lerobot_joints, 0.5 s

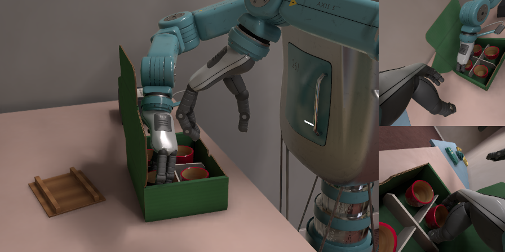R joints 82 12 -88 85 74 -49 -20, 502 83 49, 21 -1 -98, 2 100 -1, 65, tips 15 6 124, 21 85 126, 4 87 125. L joints 113 68 -89 132 81 -77 49, 425 232 219, -14 4 -99, -94 30 14, 63, tips 15 -8 124, 21 -86 125, 4 -86 125. Torso joints 258. Base. Camera 653 911 525, -23 -89 -39, -97 25 0
{"right_j1.pos": 82.5, "right_j2.pos": 12.4, "right_j3.pos": -88.3, "right_j4.pos": 85.2, "right_j5.pos": 73.7, "right_j6.pos": -48.5, "right_j7.pos": -20.0, "right_grip.pos": 67, "right_thumb_x.pos": 14.9, "right_thumb_y.pos": 6.4, "right_thumb_z.pos": 124.3, "right_index_x.pos": 21.2, "right_index_y.pos": 85.1, "right_index_z.pos": 125.6, "right_middle_x.pos": 3.8, "right_middle_y.pos": 86.8, "right_middle_z.pos": 125.1, "left_j1.pos": 112.9, "left_j2.pos": 67.8, "left_j3.pos": -88.7, "left_j4.pos": 132.3, "left_j5.pos": 81.5, "left_j6.pos": -77.2, "left_j7.pos": 49.1, "left_grip.pos": 66, "left_thumb_x.pos": 15.0, "left_thumb_y.pos": -7.7, "left_thumb_z.pos": 124.5, "left_index_x.pos": 20.9, "left_index_y.pos": -85.6, "left_index_z.pos": 125.4, "left_middle_x.pos": 4.0, "left_middle_y.pos": -85.7, "left_middle_z.pos": 125.4, "t1.pos": 258.1, "forward.pos": 0.0, "left.pos": 0.0, "turn_left.pos": 0.0}

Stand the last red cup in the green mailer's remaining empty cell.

{"right_j1.pos": 84.3, "right_j2.pos": 12.7, "right_j3.pos": -87.0, "right_j4.pos": 86.8, "right_j5.pos": 74.8, "right_j6.pos": -50.6, "right_j7.pos": -19.1, "right_grip.pos": 65, "right_thumb_x.pos": 15.0, "right_thumb_y.pos": 8.8, "right_thumb_z.pos": 124.3, "right_index_x.pos": 21.2, "right_index_y.pos": 85.8, "right_index_z.pos": 125.6, "right_middle_x.pos": 4.3, "right_middle_y.pos": 86.2, "right_middle_z.pos": 124.9, "left_j1.pos": 112.9, "left_j2.pos": 67.8, "left_j3.pos": -88.7, "left_j4.pos": 132.4, "left_j5.pos": 81.5, "left_j6.pos": -77.2, "left_j7.pos": 49.1, "left_grip.pos": 66, "left_thumb_x.pos": 14.8, "left_thumb_y.pos": -7.4, "left_thumb_z.pos": 124.5, "left_index_x.pos": 20.9, "left_index_y.pos": -85.4, "left_index_z.pos": 125.4, "left_middle_x.pos": 4.0, "left_middle_y.pos": -85.9, "left_middle_z.pos": 125.5, "t1.pos": 258.1, "forward.pos": 0.0, "left.pos": 0.0, "turn_left.pos": 0.0}
